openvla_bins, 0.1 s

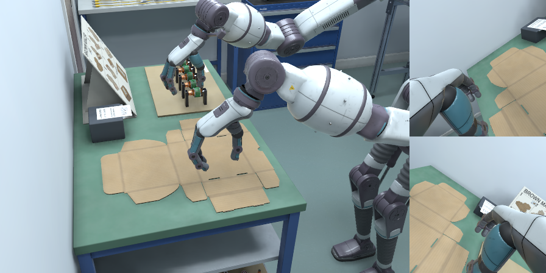R -61 -172 1396, 10 82 57, -96 22 -15, 72, tips 21 11 154, 33 104 155, 9 104 154. L 36 53 1042, 10 82 56, 96 -22 15, 60, tips 22 -18 153, 34 -98 155, 9 -98 154. Base. Camera 1656, 0 -84 -55

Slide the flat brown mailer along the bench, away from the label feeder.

127 143 138 128 128 128 155 128 128 128 128 128 128 128 128 128 127 144 138 128 128 128 129 128 128 128 128 128 128 128 128 128 128 128 128
